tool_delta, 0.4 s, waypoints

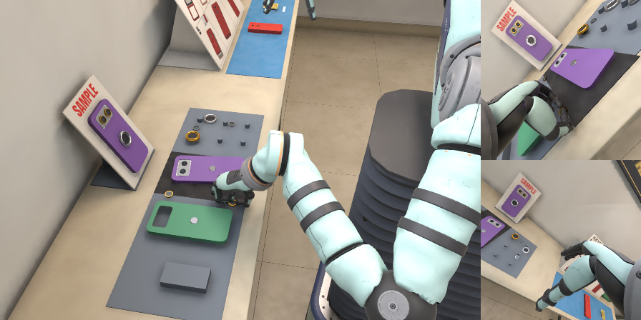R 103 389 848, 0 100 0, -94 0 35, 81, tips 13 -10 103, 18 89 104, 3 89 105. L -18 662 553, 1 100 0, 97 -1 -25, 5, tips 15 -26 90, 15 -51 91, 5 -37 57. Camera 660, 0 70 72, 100 0 0

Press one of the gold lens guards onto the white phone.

R500500500t500500500 L506484463500500500495t500495499i500505498m500499499
